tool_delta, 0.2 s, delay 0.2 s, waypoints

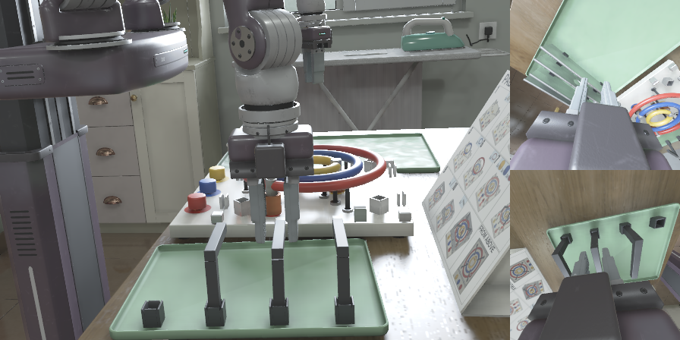R 9 261 635, 0 100 0, -100 0 8, 28. L 135 182 1409, 0 100 0, 39 0 -92, 28. Base. Camera 383, -2 28 96, 100 7 0

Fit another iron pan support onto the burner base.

R500500529500500500500 L500500500 B500500500
